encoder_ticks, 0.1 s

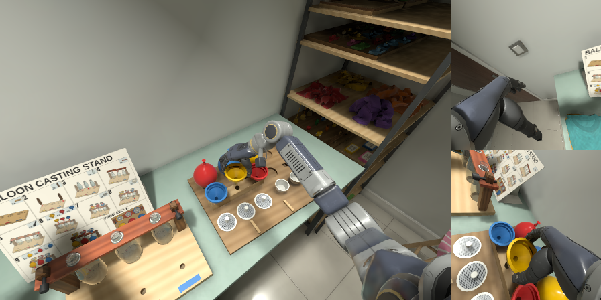R joints 28 50 -51 67 64 -76 -46, 577 -113 970, 0 0 -100, 43 90 0, 80, tips 15 0 125, 24 95 126, 6 94 125, -9 40 59, -21 39 53. L joints 50 95 64 84 -54 -107 -68, 161 683 1245, 0 -1 -100, -60 -80 0, 96, tips 15 12 123, 21 -106 124, 4 -106 125, -13 -107 122, -28 -104 102. Torso joints 684. Base. Camera 115 -10 1548, 71 -9 -70, -13 -99 0
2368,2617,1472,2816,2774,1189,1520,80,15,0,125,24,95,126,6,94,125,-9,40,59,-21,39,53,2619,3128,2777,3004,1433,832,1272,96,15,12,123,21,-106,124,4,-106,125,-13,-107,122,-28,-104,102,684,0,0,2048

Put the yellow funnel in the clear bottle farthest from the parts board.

2346,2642,1479,2878,2774,1143,1588,65,15,15,126,23,91,127,6,85,125,-10,41,57,-21,40,53,2619,3128,2777,3004,1433,832,1273,96,15,12,123,21,-106,124,4,-106,125,-13,-107,122,-28,-104,102,684,0,0,2048
